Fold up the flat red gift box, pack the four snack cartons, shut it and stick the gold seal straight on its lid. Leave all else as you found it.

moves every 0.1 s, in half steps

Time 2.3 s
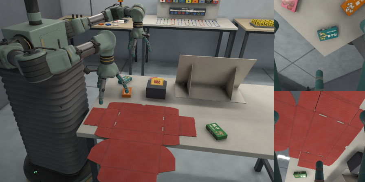C530 R472622456500600500531500595142t500418647i571541647m429541647e419570409 L505613571500600500469500405142t500582647i571459647m429459647e467565629

R498498499 L498498499
B499495503
B497484510
R494498498 B495468520
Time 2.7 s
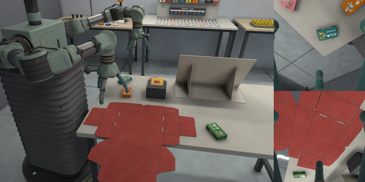C530 R472622456499600500530501595142t500418647i571541647m429541647e419570408 L504614571499600499470499405142t500582647i571459647m429459647e465565628

L491492490 B494454529
B493444535
B492441537
B492445535
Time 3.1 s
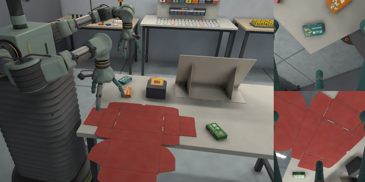C530 R469622445500600500522500598142t500418647i571541647m429541647e421570393 L490612562500600500478500402142t500582647i571459647m429459647e447564617

B493454529
B495468520
B498484510
hold
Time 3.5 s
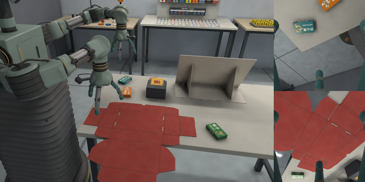C530 R467623438500600501515500599142t500418647i571541647m429541647e424570385 L481612557500600500485500401142t500582647i571459647m429459647e434565609

hold
hold
hold
hold
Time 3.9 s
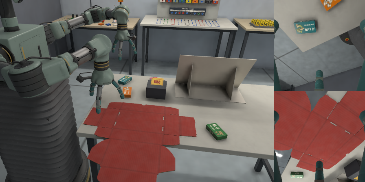C530 R468622440500600500515500599142t500418647i571541647m429541647e423570385 L482613559500600500485500401142t500582647i571459647m429459647e435565610

hold
hold
hold
hold
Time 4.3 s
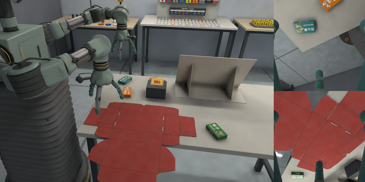C530 R468622439500600500515500599142t500418647i571541647m429541647e423570385 L482613558500600500485500401142t500582647i571459647m429459647e435565609

hold
hold
L496496498
L499508493500508500500t500493500i494503500m506503500
L506538481500526500500t500488500i489506500m511506500
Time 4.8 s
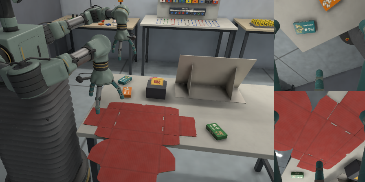C530 R468622439500600500515500599142t500418647i571541647m429541647e423570385 L482613558500600500484500401142t500581647i570460647m430460647e435565609

L512568466500546500500t500489500i490506500m510506500
L516588457500558500500t500491500i491506500m509506500
L517592453500564500500t500494500i491506500m509506500
L517592453501564498500t500495500i491505500m509505500
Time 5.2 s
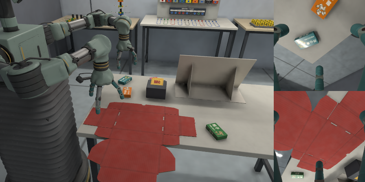C530 R468622439500600500515500599142t500418647i571541647m429541647e423570385 L485628551499600500452500412114t500566647i556468647m445468647e439570606

L517592453499564497500t500495500i496502500m504502500
L517592455499564497500t500493500i496502500m504502500
L517592455498564499500t500501500i497502500m503502500
L517592455500562500500t500491501i482510499m518510499
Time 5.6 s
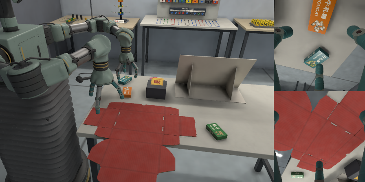C530 R468622439500600500515500599142t500418647i571541647m429541647e423570385 L488642544500600500426500433104t500561647i551471647m449471647e444577600

L514580460500554500500t500498500i499500500m501500500
L509552473501536498500t500494500i496502500m504502500
Lt500501499i508495500m492496500
hold
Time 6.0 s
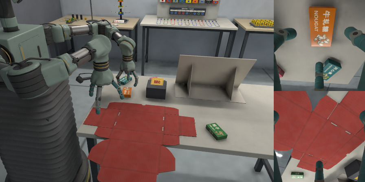C530 R468622439500600500515500599142t500418647i571541647m429541647e423570385 L490653539500600500412500453095t500557647i547473647m453473647e448582595

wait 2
Li501500500m499499500
hold
L496496498
L496494498
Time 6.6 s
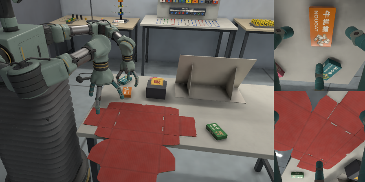C530 R468622439500600500515500599142t500418647i571541647m429541647e423570385 L490653539500600500412500453100t500558647i550471647m450471647e448582595

hold
hold
hold
L496522498
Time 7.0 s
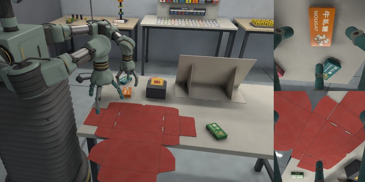C530 R468622439500600500515500599142t500418647i571541647m429541647e423570385 L490653539500600500412500453100t500558647i550471647m450471647e448582595

L496546498500502500500
L494564498
L496564498
L496556498
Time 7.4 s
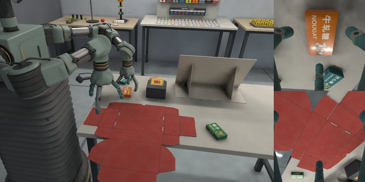C530 R468622439500600500515500599142t500418647i571541647m429541647e423570385 L489663539500600500411500454100t500558647i550471647m450471647e448587594

L496546500
L496528498
L498512499
L498502499
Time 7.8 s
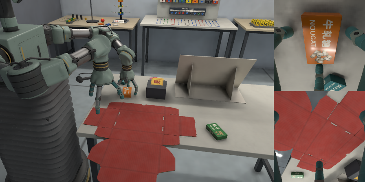C530 R468622439500600500515500599142t500418647i571541647m429541647e423570385 L489668539500600500411500454100t500558647i550471647m450471647e448591593

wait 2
Lt500495500i497502500m503502500
Lt500494500i496502500m504502500
Lt500495500
Li496502500m504502500
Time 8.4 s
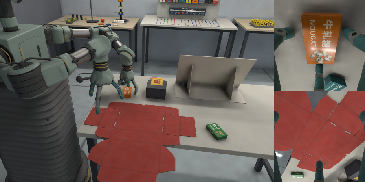C530 R468622439500600500515500599142t500418647i571541647m429541647e423570385 L489668539500600500411500454092t500553647i547473647m453473647e448591593

Lt500499500i496502500m504502500
Lt500499500i496502500m504502500
Lt500497500i496502500m504502500
Lt500495500i496502500m504503500
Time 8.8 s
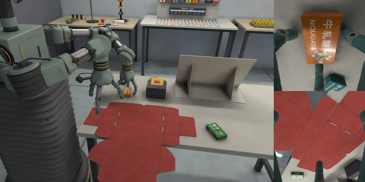C530 R468622439500600500515500599142t500418647i571541647m429541647e423570385 L489668539500600500411500454084t500551647i543475647m457475647e448591593

Li496502500m504503500
Lt500495500i496503500m504503500
Lt500495500i496503500m504502500
Lt500495500i496503500m505502500
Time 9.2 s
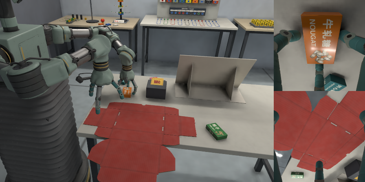C530 R468622439500600500515500599142t500418647i571541647m429541647e423570385 L489668539500600500411500454073t500545647i538478647m462478647e448591593

Lt500495500i495502500m505502500
Lt500495500i495502500m505503500
Lt500495500i495502500m505503500
Lt500495500i495503500m505503500
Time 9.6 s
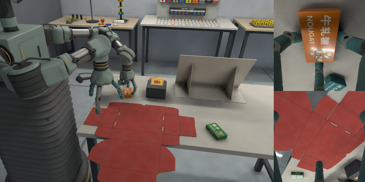C530 R468622439500600500515500599142t500418647i571541647m429541647e423570385 L489668539500600500411500454063t500540647i534480647m467480647e448591593

Lt500499500i499501500m501501500
Lt500496499i495503498m505503498
Lt500493498i491506497m509506497
Lt500490497i488508496m512507496
Lt500491498m510506497
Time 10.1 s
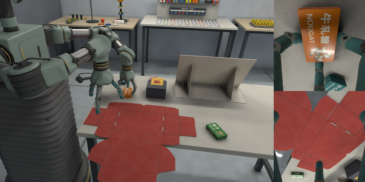C530 R468622439500600500515500599142t500418647i571541647m429541647e423570385 L489668539500600500411500454058t500538646i532481646m469482646e448591593

hold
hold
L498474499
L498452504
L509436519
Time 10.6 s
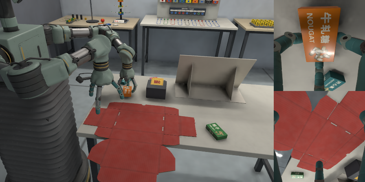C530 R468622439500600500515500599142t500418647i571541647m429541647e423570385 L490664539500600500411500454058t500538646i532481646m470482646e448589594

L521438539
L537458563
L546476582
L552492593t500491498i491508497
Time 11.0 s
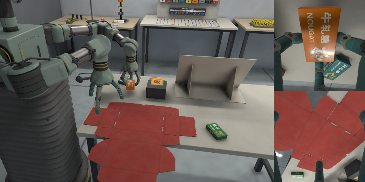C530 R468622439500600500515500599142t500418647i571541647m429541647e423570385 L496658549500600500411500454058t500538646i532481646m470482646e446584597

L555496597
L554498598
L554498594
L546510582
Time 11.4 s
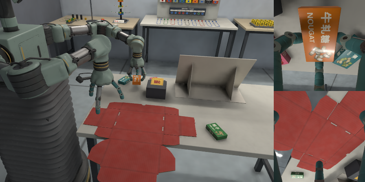C530 R468622439500600500515500599142t500418647i571541647m429541647e423570385 L506658566500600500411500454058t500538646i532481646m470482646e445584600

L536524565
L521540539
L510544517
L501540503
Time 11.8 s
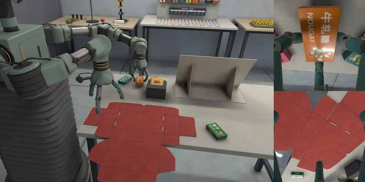C530 R468622439500600500515500599142t500418647i571541647m429541647e423570385 L510665572500600500411500454058t500538646i532481646m470482646e446588598

L498530499i491509497m507504498
L496516498
hold
hold
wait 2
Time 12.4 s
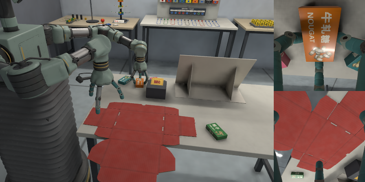C530 R468622439500600500515500599142t500418647i571541647m429541647e423570385 L510668572500600500411500454058t500538646i532482646m470482646e446590598

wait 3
L496496498m506505499
hold
hold
R515514463500484496500 Lt500495499i495504499m503502499
R534530430499466491500 Lt500499500i500500501m500500499
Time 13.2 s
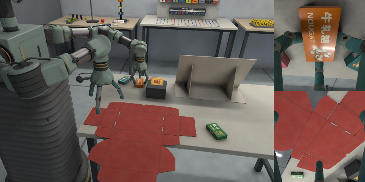C530 R468623439500600500514500599142t500418647i571541647m429541647e423570385 L510668572500600500411500454058t500539646i532482646m470482646e446590598

R549544399501452487500 Lt500502500i501499500m499499500
R555546393499448487500 Lt500503500i502499500m498499500
R560546393499448487500 L496492498t500504500i503499499m497498500
R563544396497448486500 L496486500t500508500i507496500m491495500
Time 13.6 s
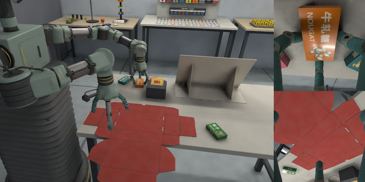C530 R478631421507600501485500599142t500418647i571541647m429541647e418574378 L510668572500600500411500454063t500542646i535480646m468481646e446590598

R566544399495448485500 L497464501t500515500i514492500m484491500
R569542403494446482500 L496440500t500521500i520489500m479488500
R572542404492446484500 L488416493t500525500i523487500m476486500
R576540406492444484500 L474408485t500527500i524486500m475486500
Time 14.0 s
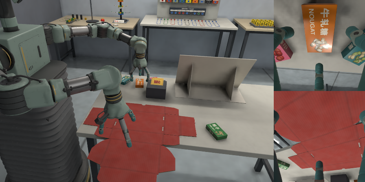C530 R490638405515599502456505590142t500418647i571541647m429541647e416578375 L509660572501600500411500454108t500563647i553470647m448469647e445585599

R580536407490444483500 L462406471t500518500i518490500m481490500
R582536413490444483500 L455410457499496502500
R584532418488444482500 L461430432499488502500t500503500m497498500
R582530423488446482500 L472452410499478502500
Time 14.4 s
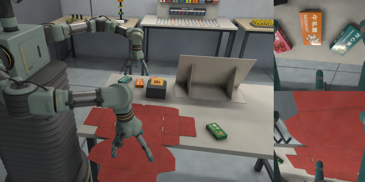C530 R504645389523597503430514570142t500418647i571541647m429541647e420583379 L503645566500600500412500452142t500582647i571459647m429459647e443577602

R562520445490460487500 L486476388500470500500
R534512471493478491500 L494488374500464500500t500499500e547510429
L498496369500462500500
L499498367500462500500
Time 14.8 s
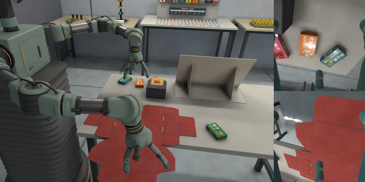C530 R512648382528596503420521556142t500418647i571541647m429541647e425586385 L502643549500600500421500438142t500582647i571459647m429459647e449577593

L499498367500462500500
R495496502500500500500 L499500367500462500500
L501500368498462499500
L501500368498462499500
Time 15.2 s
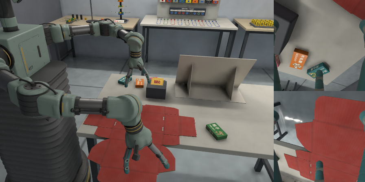C530 R512648382528596503420522556142t500418647i571541647m429541647e424586385 L502643524500600500439500421142t500582647i571459647m429459647e456579577

R497496503 L501498368498460499500
L499498367500460500500
L499500367500462500500
L499500367501462498500
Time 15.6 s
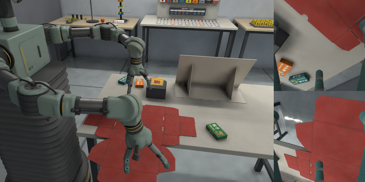C530 R512648382528596503420522556142t500418647i571541647m429541647e424586385 L502643501499600500459500409142t500582647i571459647m429459647e460580558

L501506373499464497500
R497496503 L500512381499464497500
L499532404498472499500
L499552430498478499500
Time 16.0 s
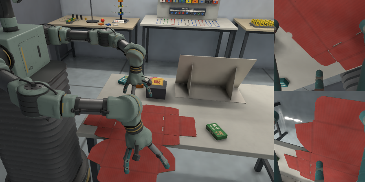C530 R512648382528596503420522556142t500418647i571541647m429541647e425586385 L502646480500600500479500402142t500582647i571459647m429459647e460582537

L499568461
L498574484e492558462
L497574497e493558475
L497572503e490560483
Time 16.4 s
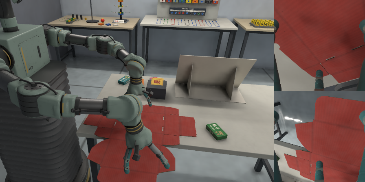C530 R512648382528596503420522556142t500418647i571541647m429541647e425586385 L503658475500600500484500401142t500582647i571459647m429459647e458591530

L495554502e492544482
hold
L497508503
hold
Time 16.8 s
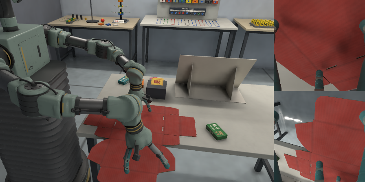C530 R512648382528596503420522556142t500418647i571541647m429541647e425586385 L502665475500600500484500401142t500582647i571459647m429459647e457596529

hold
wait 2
R494494504 L498498506
R493492506
hold
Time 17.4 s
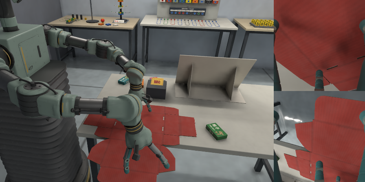C530 R512648382528596503420522556142t500418647i571541647m429541647e424585385 L503665475500600500484500401142t500582647i571459647m429459647e458596530

L496496505
R494496504
hold
hold
